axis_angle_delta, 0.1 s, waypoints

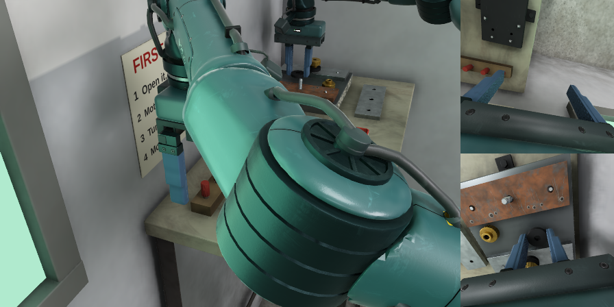R 570 -509 906, 0 -1 -100, 100 2 0, 33. L 521 82 1000, 0 0 -100, 0 100 0, 110. Base. Camera 284 493 1317, 37 -76 -53, -91 -41 -3

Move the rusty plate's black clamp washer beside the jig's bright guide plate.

right position: 0.0 0.1 -0.7; rotation: 0.79 -0.54 0.29 0.5; gripper: 0.0
left position: 0.0 0.0 0.0
base: -0.1 0.0 0.0
